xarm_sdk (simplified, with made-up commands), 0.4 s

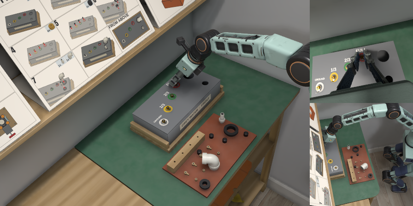R 753 197 920, 48 21 -85, 41 -91 1, 17. Base. Camera -160 704 1871, 64 -28 -71, -49 -87 -10
arm.set_servo_cartesian([753.0, 197.4, 920.3, 179.6, -31.7, 24.2])
arm.set_gripper_position(105)
base.move(0.0, 0.0, 0.0)

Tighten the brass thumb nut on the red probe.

arm.set_servo_cartesian([753.9, 198.3, 922.2, 180.0, -32.4, 59.4])
base.move(-0.1, 0.0, 0.0)
